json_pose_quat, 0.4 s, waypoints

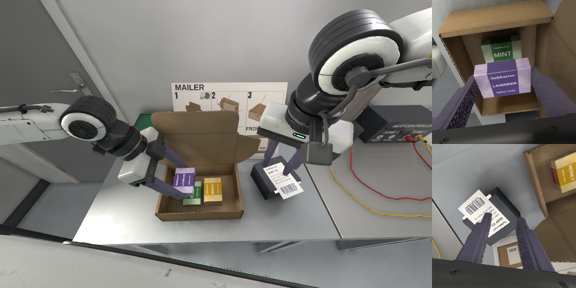R 366 -109 1061, 13 -5 -99, 35 94 0, 40. L 330 141 979, 8 -42 -90, 98 19 0, 81. Base. Head 9 49. Camera 148 11 1369, 65 10 -75, 15 -99 0
{"right": {"position": [0.366, -0.109, 1.061], "rotation": [0.070, 0.175, 0.982, -0.012], "gripper": 0.040}, "left": {"position": [0.330, 0.141, 0.979], "rotation": [0.171, 0.622, 0.751, -0.141], "gripper": 0.081}, "base": [0.000, 0.000, 0.000], "head": [0.150, 0.852]}

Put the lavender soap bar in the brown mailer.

{"right": {"position": [0.366, -0.109, 1.062]}, "left": {"position": [0.332, 0.128, 0.980], "rotation": [0.174, 0.620, 0.751, -0.143], "gripper": 0.073}}
